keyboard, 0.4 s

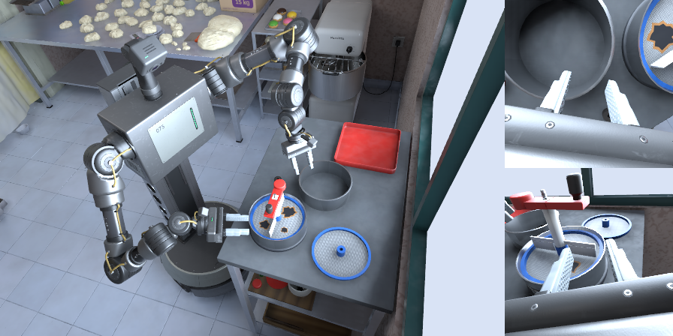R -129 935 598, 98 18 2, 5 -11 -99, 46. L 83 942 832, 16 95 -28, -92 4 -39, 48. Camera 1066, -8 74 67, 99 11 0

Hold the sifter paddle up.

R> d51 f11 w49 i5 q6 j1
